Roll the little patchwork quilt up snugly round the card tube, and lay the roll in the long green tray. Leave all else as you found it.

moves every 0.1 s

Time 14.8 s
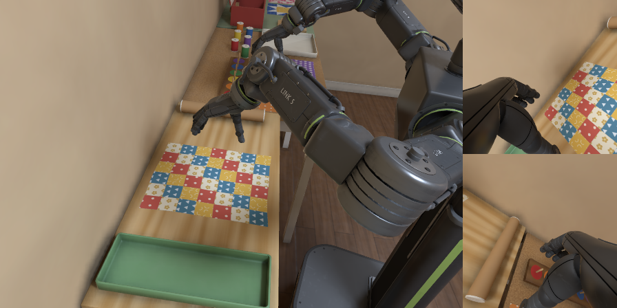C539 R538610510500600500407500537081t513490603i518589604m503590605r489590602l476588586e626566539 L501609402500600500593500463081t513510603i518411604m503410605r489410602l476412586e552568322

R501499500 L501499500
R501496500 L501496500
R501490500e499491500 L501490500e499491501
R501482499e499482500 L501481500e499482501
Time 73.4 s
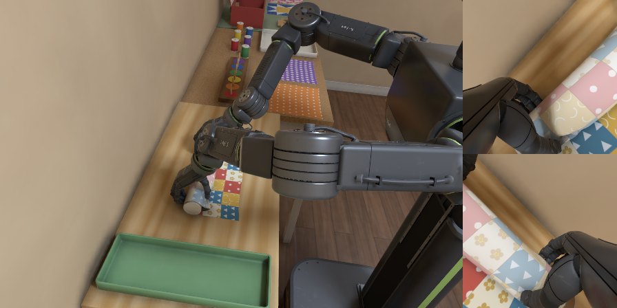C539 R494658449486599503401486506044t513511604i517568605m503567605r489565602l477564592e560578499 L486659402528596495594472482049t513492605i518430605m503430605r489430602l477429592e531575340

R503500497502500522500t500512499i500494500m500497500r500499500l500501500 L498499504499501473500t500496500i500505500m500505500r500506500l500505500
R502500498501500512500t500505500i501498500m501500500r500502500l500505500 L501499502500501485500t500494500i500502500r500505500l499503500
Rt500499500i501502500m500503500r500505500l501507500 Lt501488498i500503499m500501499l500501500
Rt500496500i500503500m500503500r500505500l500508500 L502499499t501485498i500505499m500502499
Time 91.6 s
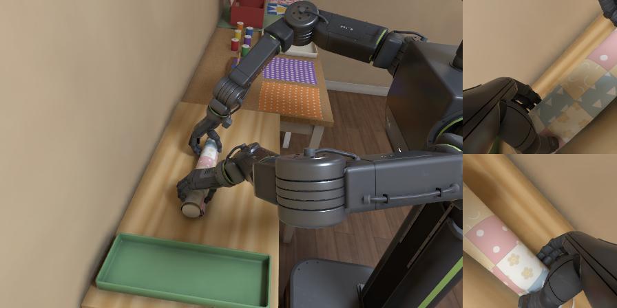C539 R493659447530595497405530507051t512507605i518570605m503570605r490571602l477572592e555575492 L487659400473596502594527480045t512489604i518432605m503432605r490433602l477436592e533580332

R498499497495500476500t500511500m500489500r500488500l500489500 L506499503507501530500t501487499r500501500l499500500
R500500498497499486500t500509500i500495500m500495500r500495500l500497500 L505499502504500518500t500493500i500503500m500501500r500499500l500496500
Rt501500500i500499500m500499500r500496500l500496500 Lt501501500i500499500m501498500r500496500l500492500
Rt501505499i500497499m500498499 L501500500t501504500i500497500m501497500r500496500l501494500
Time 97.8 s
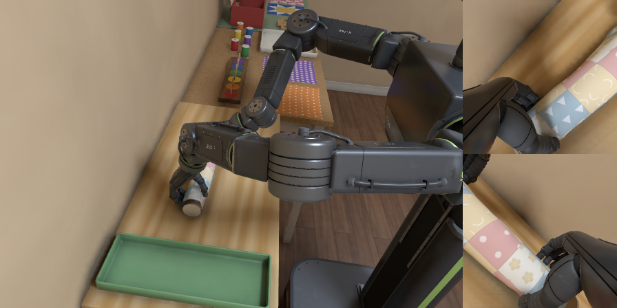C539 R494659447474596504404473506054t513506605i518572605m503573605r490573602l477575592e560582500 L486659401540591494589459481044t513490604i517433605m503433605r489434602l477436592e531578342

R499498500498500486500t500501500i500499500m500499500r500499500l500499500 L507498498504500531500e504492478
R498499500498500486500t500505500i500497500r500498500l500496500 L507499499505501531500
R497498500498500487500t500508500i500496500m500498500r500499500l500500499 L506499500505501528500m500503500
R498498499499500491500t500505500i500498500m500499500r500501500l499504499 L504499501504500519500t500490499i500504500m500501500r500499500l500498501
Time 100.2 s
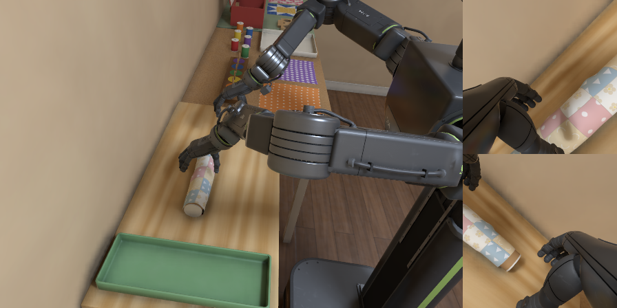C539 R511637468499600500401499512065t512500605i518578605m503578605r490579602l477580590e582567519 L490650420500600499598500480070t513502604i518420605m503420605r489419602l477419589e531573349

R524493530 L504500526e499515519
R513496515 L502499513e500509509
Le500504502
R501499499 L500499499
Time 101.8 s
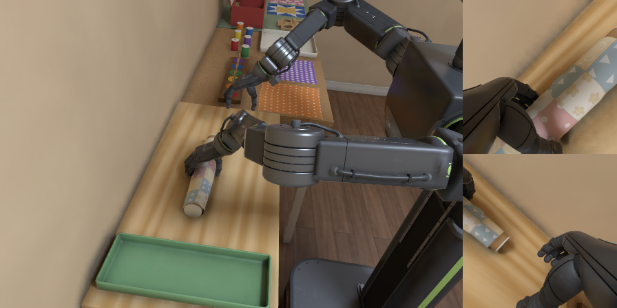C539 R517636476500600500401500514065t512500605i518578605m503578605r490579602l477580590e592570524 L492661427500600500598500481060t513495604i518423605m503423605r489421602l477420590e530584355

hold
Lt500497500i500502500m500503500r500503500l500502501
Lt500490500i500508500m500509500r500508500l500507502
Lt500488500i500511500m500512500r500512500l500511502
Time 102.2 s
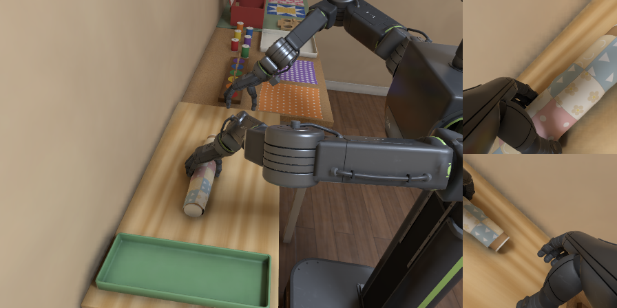C539 R517636476500600500401500514065t512500605i518578605m503578605r490579602l477580590e592570524 L492662427500600500598500481052t513492605i517427605m503428605r489427602l477425592e530585355

Lt500489500i500511500m500512500r500512500l500511501
Lt500489500i500511500m500512500r500512500l499511500
Lt500490500i500512500m500511500r500511500l499510499
Lt500496499i500502499m500501499r500505500l500503500
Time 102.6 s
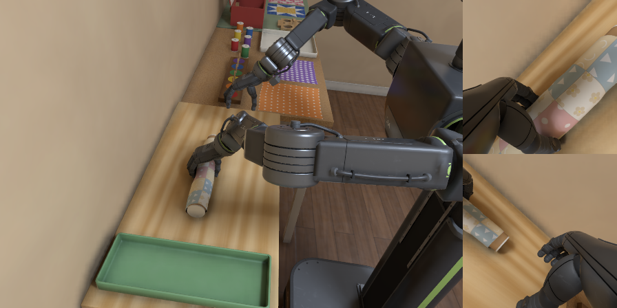C539 R517636476500600500401500514065t512500605i518578605m503578605r490579602l477580590e592570524 L492661427500600500598500481042t514492605i517437606m503438606r489438603l476439592e530584355

Lt500489499i500503499m500501499l500501500
Lt500482497i500505498m501501498
Li500507499m501503499r501503499
hold
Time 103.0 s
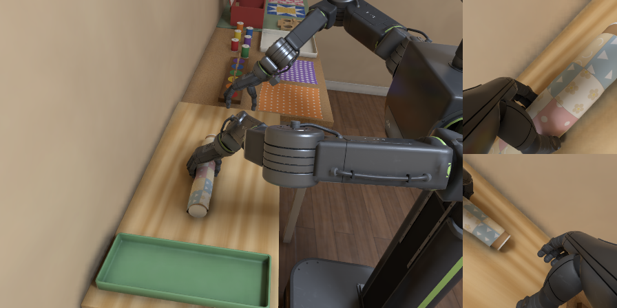C539 R517636476500600500401500514065t512500605i518578605m503578605r490579602l477580590e592570524 L492662427500600500598500481042t514490604i517435605m504436605r489437603l477438592e530585355

Lt499484498m500504499l500502500
hold
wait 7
L501483494500501500500e499487493
L501468489500503500500e500476484
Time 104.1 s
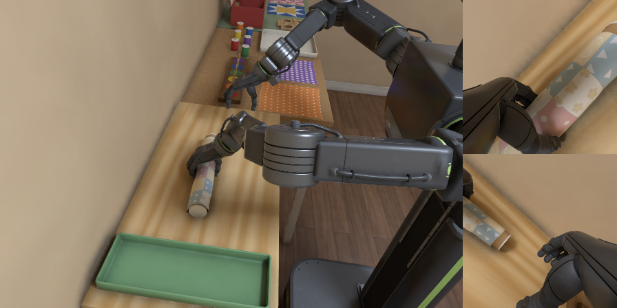C539 R517636476500600500401500514065t512500605i518578605m503578605r490579602l477580590e592570524 L492660426500600499598500481042t515490604i518435605m503436605r489437603l476438592e530584354

L501464483501506500500e500474477
L501471477500511500500
L500479468500518500500
L499485460500526500500
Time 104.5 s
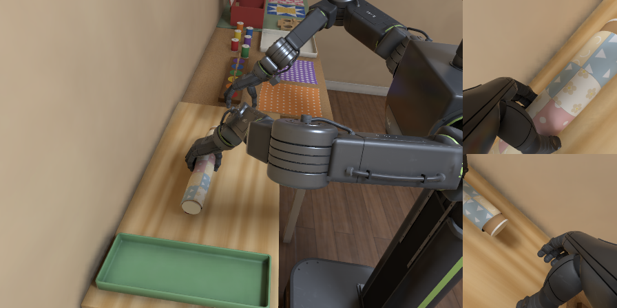C539 R517636476500600500401500514065t512500605i518578605m503578605r490579602l477580590e592570524 L492650419500600500595500469042t515490604i518435605m503436605r489437603l476438592e531575344

L499489454500531499500
L499491451500534499500e515485449
L500493450500536499500e517489452
L499494450500536499500e518497455
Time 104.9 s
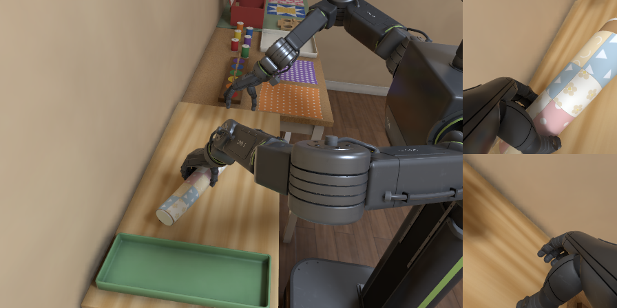C539 R517636476500600500401500514065t512500605i518578605m503578605r490579602l477580590e592570524 L491647403500600499575499434042t515490605i518435605m503436605r489437603l476438592e536571325

L498496449500535500500e519508456
L498498448500534500500
L498499448501533500500
L499500448501533499500
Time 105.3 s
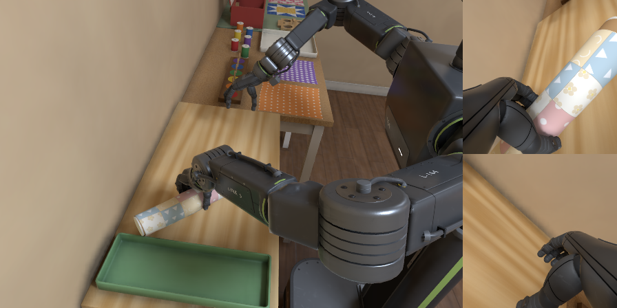C539 R517636476500600500401500514065t512500605i518578605m503578605r490579602l477580590e592570524 L490646385500600499543499410042t515490605i518435605m503436605r489437603l476438592e542576309

L499502448501532499500
L500504448500531499500
L500506448500529500500e506517492
L500507448500528500500e504512496
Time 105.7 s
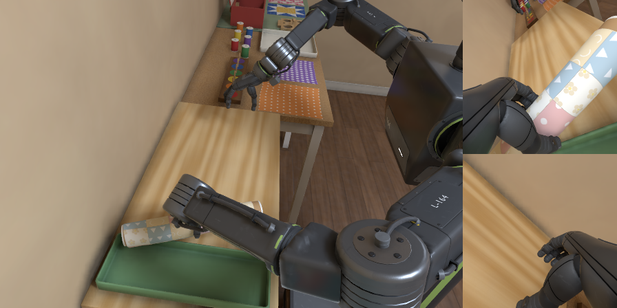C539 R517636476500600500401500514065t512500605i518578605m503578605r490579602l477580590e592570524 L489647369500600500511500401042t515490605i518435605m503436605r489437603l476439592e547584302

L499509448500527500500e500509501
L499510451500525499500e496508506
L500507466499518499500e495505507
L501504483e496501506
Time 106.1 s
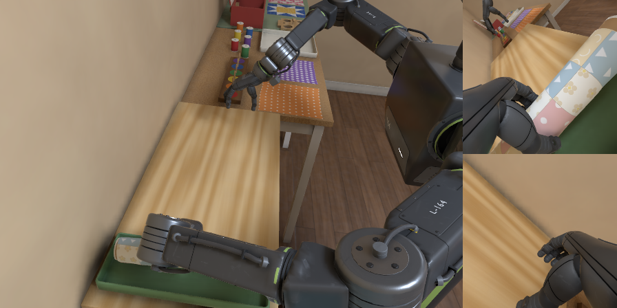C539 R517636476500600500401500514065t512500605i518578605m503578605r490579602l477580590e592570524 L489650350500600501478501403042t515490605i518435605m503436605r489437603l476439592e547587302

hold
hold
hold
L501508500500499503500
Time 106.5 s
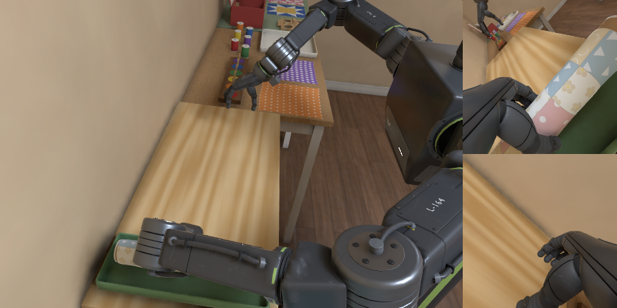C539 R517636476500600500401500514065t512500605i518578605m503578605r490579602l477580590e592570524 L489651349500600500475500403042t515490605i518435605m503436605r489437603l476439592e547587303

L502516501500498505500
L502520501500498505500
L502518501500499504500
L501515500
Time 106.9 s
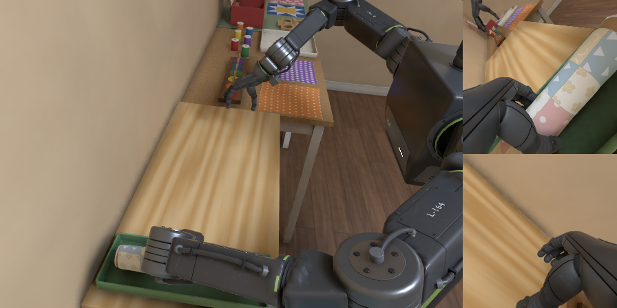C539 R517636476500600500401500514065t512500605i518578605m503578605r490579602l477580590e592570524 L489657349495600500477499403042t515490605i518435605m503436605r489437603l476439592e548589302

L502513500501500502500
Lt498489499i500504500m500501500r500501500l500497501
Lt498498500i500497500m500495500r500494500l500491501
L501500500500500500500t498505500i500492500m500491500r500490500l501489500
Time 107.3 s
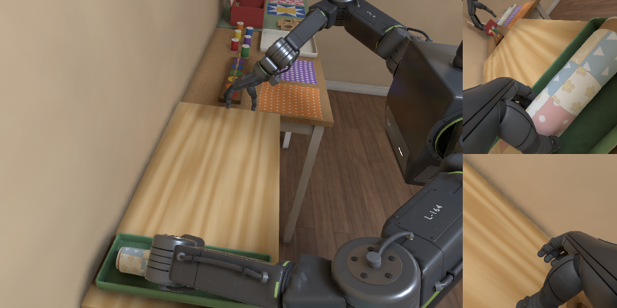C539 R517636476500600500401500514065t512500605i518578605m503578605r490579602l477580590e592570524 L489660349494600501477500403042t514489605i518434605m503434605r489435603l476434593e548591302

Lt499506500i500492500m500491500r500490499
Lt499506500m500495500l500495499
Lr500498500l500497499
hold
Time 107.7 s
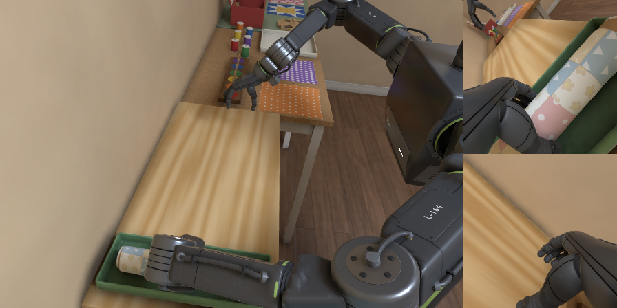C539 R517636476500600500401500514065t512500605i518578605m503578605r490579602l477580590e592570524 L489660349494600501477500403056t513495605i518426605m503426605r489426602l477425592e548591302

hold
hold
L501491500t500501500i500499500m500498500r500499500l500498499
L501483500
L501475500t500501500
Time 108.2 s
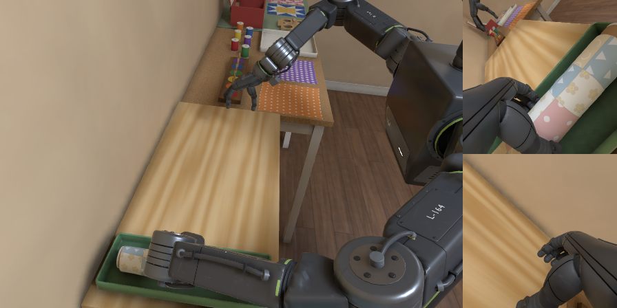C539 R517636476500600500401500514065t512500605i518578605m503578605r490579602l477580590e592570524 L489657349494600501477499403058t512496605i518425605m503425605r489425602l478426592e549590302

L502472500t500503500i500497500m500497500r500497500l499495498e502485496
L503468500500498500500t500506500i500494500m500495500r500494500l499492497
L507464500500496499500l499494498
L515460498500491498500l499495498
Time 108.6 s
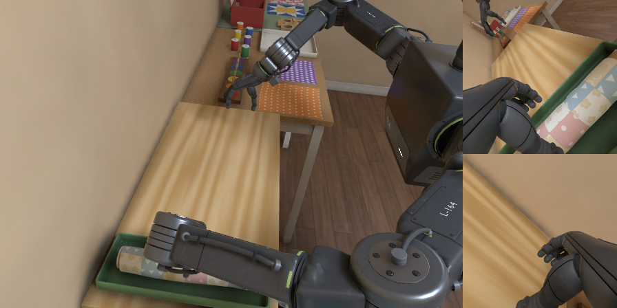C539 R517636476500600500401500514065t512500605i518578605m503578605r490579602l477580590e592570524 L490646349494600501480499402069t512501605i518420606m503420605r489420602l477421590e550585299

L523457497500486496500
L529456496500483495500
L531458496501482495500
L522471497501487497500
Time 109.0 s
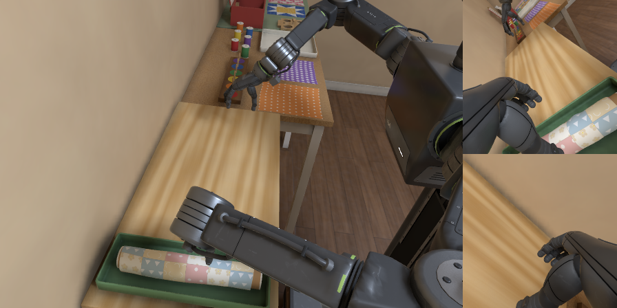C539 R517636476500600500401500514065t512500605i518578605m503578605r490579602l477580590e592570524 L498633348498600500497500400070t512502605i518420606m503420605r489419602l477421590e560579290

L512486499
L504496500
hold
L501499500500500499500
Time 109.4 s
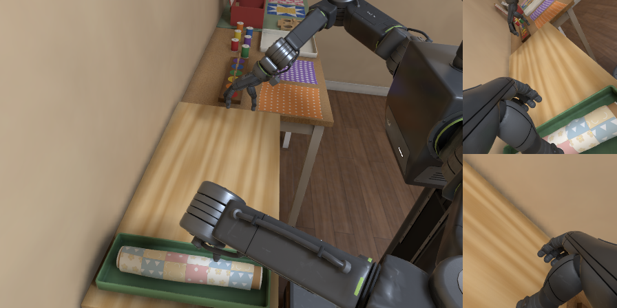C539 R516636476500600500401500514065t512500605i518578605m503578605r490579602l477580590e592570524 L501629348500600500503500400070t512502605i518420606m503420605r489419602l477421590e563578288

hold
hold
hold
L501500500
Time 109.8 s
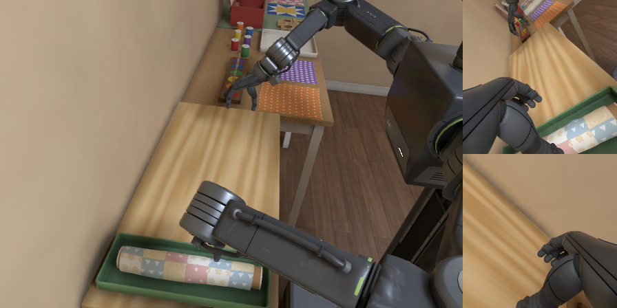C539 R517636476500600500401500514065t512500605i518578605m503578605r490579602l477580590e592570524 L501629347500600500503500400070t512502605i518420606m503420605r489419602l477421590e563578288

hold
hold
hold
hold
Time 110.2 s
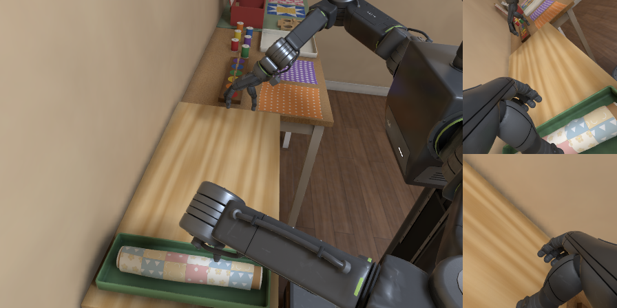C539 R517636476500600500401500514065t512500605i518578605m503578605r490579602l477580590e592570524 L501629347500600500503500400070t512502605i518420606m503420605r489419602l477421590e563578288

done
